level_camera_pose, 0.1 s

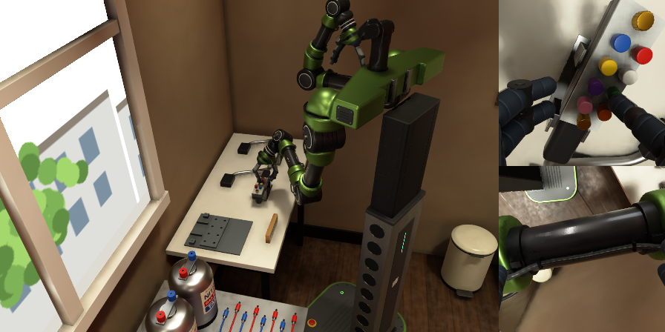R 374 710 1704, 0 100 0, -71 0 71, 126, tips 0 -75 146, 12 74 147, -12 74 147. L 12 1290 1724, -8 100 -1, -99 -8 -9, 45, tips 0 32 146, 12 -30 146, -12 -30 147. Base. Camera 2261, -3 58 82, 100 5 0
R593677676500600500429500571126t500500500i500500500m500500500 L503822681492600499401492491045t500500500i500500500m500500500 B500500500

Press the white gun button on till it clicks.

hold
